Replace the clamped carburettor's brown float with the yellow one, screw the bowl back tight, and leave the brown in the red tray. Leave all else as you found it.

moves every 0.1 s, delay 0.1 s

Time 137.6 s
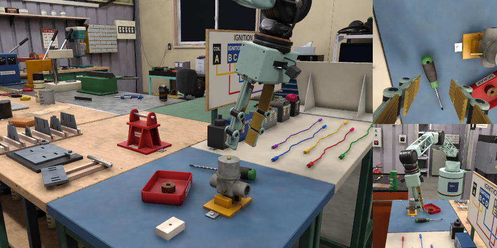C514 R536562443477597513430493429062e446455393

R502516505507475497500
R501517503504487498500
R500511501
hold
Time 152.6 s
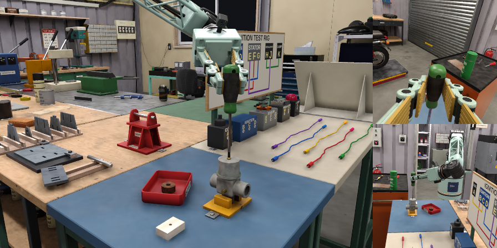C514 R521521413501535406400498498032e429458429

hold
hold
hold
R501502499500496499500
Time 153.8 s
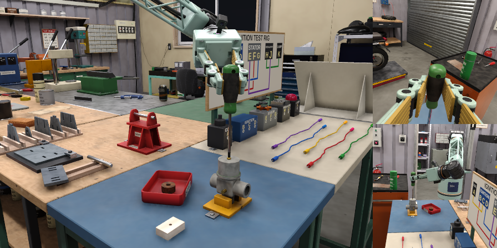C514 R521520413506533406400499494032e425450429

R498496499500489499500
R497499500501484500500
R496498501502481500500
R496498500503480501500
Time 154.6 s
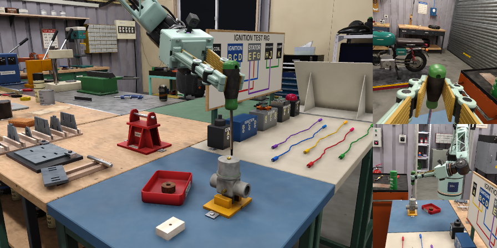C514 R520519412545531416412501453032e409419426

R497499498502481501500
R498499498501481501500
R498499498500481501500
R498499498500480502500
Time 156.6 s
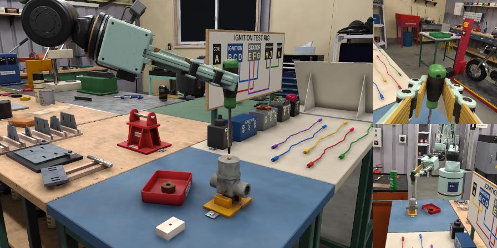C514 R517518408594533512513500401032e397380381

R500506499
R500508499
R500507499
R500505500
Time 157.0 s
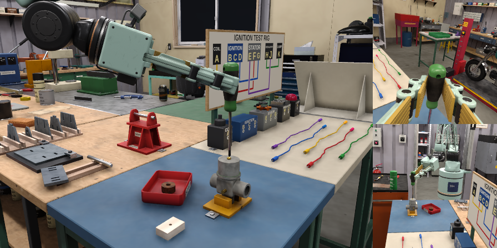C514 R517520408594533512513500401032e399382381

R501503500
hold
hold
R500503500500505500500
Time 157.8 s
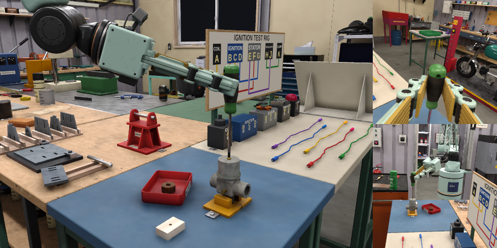C514 R518521408594534496496499400032e396384393

R499503502501518498500
R500503501502517498500
R501503501502518499500
R501503501503518498500
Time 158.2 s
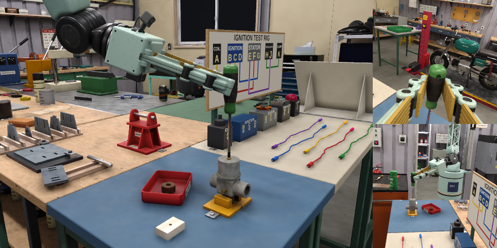C514 R517521410590533472471497404032e395388403

R501503501502517497500
R501503501502516497500
R502503501502517497500
R502503501501518497500
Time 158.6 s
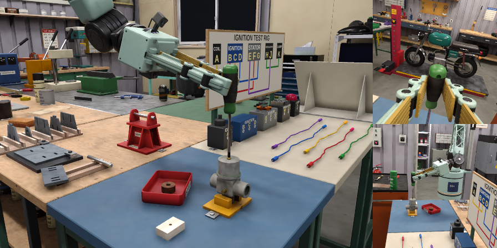C514 R518521411577534446443498418032e397398415

R502503501501518496500
R502503501501517496500
R503503501500516496500
R503503501500517496500
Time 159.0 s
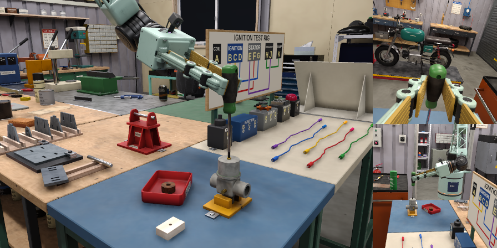C514 R518521412561535429425498434032e402406421

R503503500500518496500
R503503500500518496500
R503503500499518496500
R504503500498518496500
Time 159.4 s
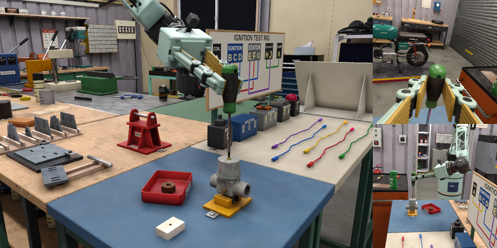C514 R519521413540535415410497456032e410421426

R503503499498518496500
R503503498498518496500
R503503498498518496500
R503504498497517497500
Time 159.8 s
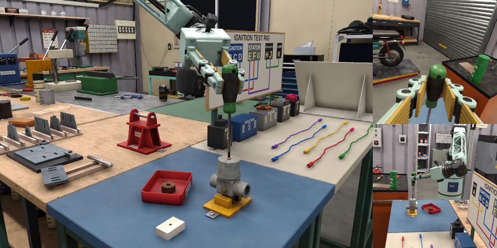C514 R520521413516535408402497482032e421440429

R502504497497513497500
R501504497497507497500
hold
hold
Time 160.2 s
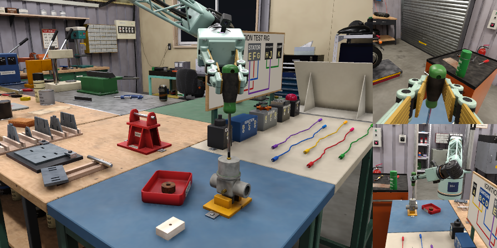C514 R521521414500535406400498500032e428457429

hold
R500502498499497498500
R499502497498493498500
R499501498499493498500
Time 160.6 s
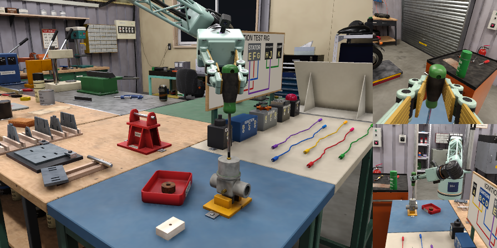C514 R521521413501534406400498498032e428455429

hold
hold
R501501499
R500500500
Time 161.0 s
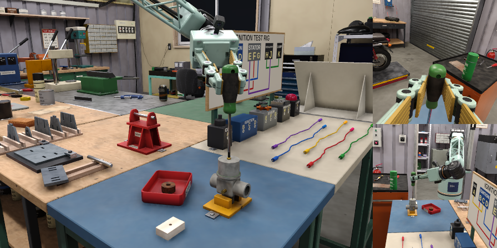C514 R521521413507533406400499492032e425449429

R500495500
R500489500
R502486502503500502500
R504490504508499507500
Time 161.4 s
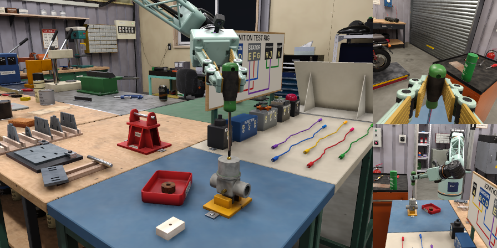C514 R521519413508533406400500492032e424448429

R511500506516496515500
R516511505525493522500
R520524506531491525500
R520534508533489525500
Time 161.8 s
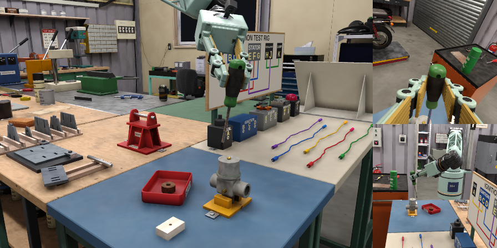C514 R524518415503552415403483486032e426445424

R519543512533487523500
R517549517534485521500
R514554521535484518500
R511556525535484516500
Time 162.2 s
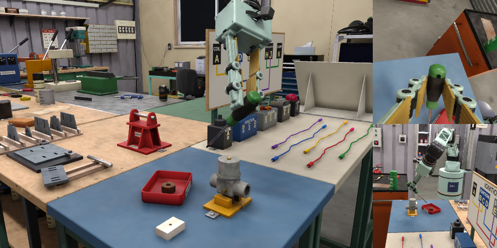C514 R532534420492583444417463458032e435449412

R509555529534484514500
R507554532532485511500
R505553534531486509500
R503551535530487507500
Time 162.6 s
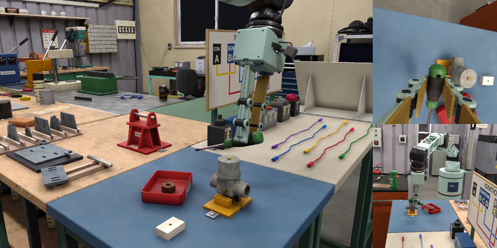C514 R535556431481596480437473427032e444458402

R502546531526489505500
R500539526521492503500
R500530516513496502500
R500523508507498501500
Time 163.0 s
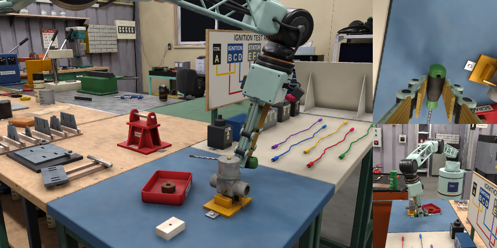C514 R536575443473596509452495412032e449470396

R500515502
R500510501
R500503500
hold
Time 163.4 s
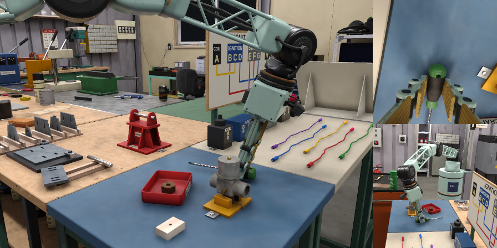C514 R536582445472595514453500411032e451475394

hold
hold
hold
hold
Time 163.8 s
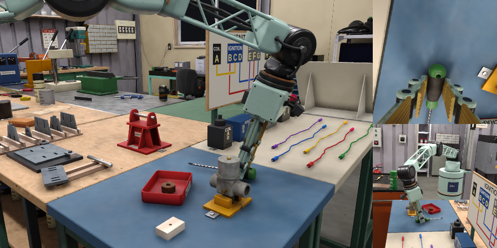C514 R536582445472595514453500411032e451474395

hold
R499500500
hold
hold
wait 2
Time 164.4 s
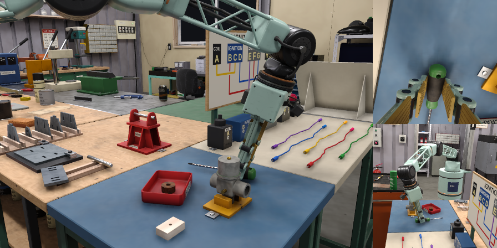C514 R536582445472595514453500411032e451474395

R500501500500500500524
hold
hold
hold
hold
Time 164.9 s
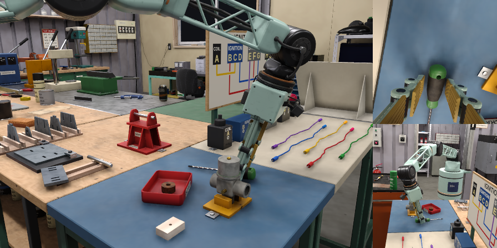C514 R536582445473595514454500411052e451474395

hold
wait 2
R502488499
R503476498
R504465497
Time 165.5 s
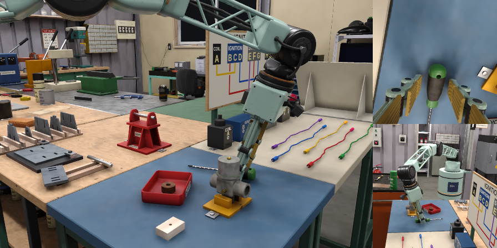C514 R536580445473595514453500411056e450473394

R504464497
R504463498
R504462498
R503463498
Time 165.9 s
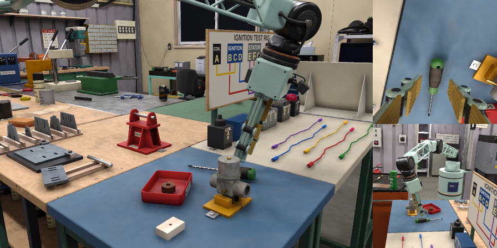C514 R538567444473595514453500412056e450469393

R502463498
R501462499
R500464499
R500470499
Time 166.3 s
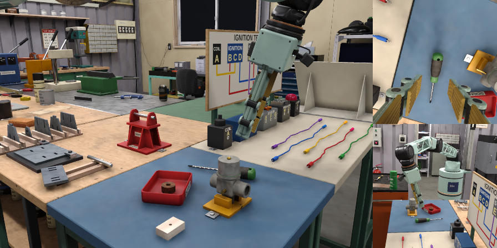C514 R539551443473595514453500412056e450467393

R499476499
R498488500
hold
hold
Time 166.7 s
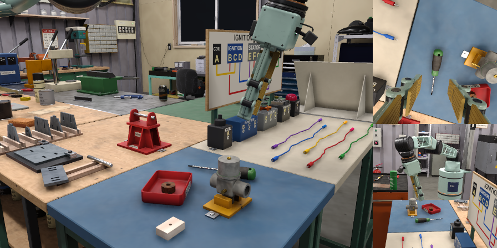C514 R539540443474595514453500412056e451471393

hold
hold
hold
hold
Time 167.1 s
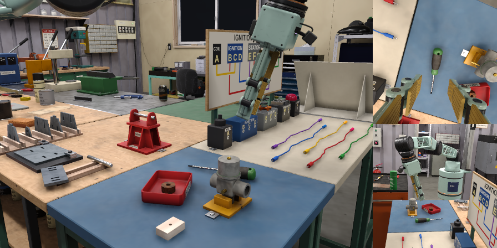C514 R539540443473595514453500411056e451473393

hold
hold
hold
hold
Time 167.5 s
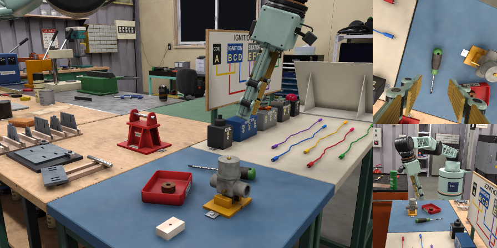C514 R539541443473595514453500411056e451473393

hold
hold
hold
hold
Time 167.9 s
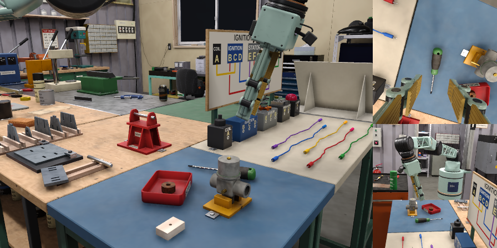C514 R539541443472595514453500411056e451473393

done
